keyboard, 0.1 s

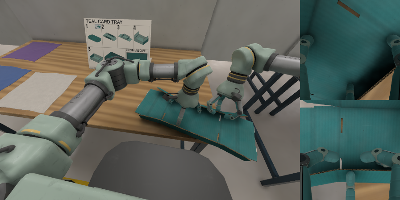R 299 431 299, -17 91 -37, -61 20 77, 43, tips 0 -30 133, 26 15 133, -23 15 132. L 152 465 329, 0 100 0, -57 0 82, 142, tips 0 83 146, 71 -41 146, -71 -41 147. Base. Head 10 48. Camera 1279, 0 75 66, 100 0 0

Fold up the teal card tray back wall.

R> z2 middle -1 1 0 L> x9 thumb 0 -1 0
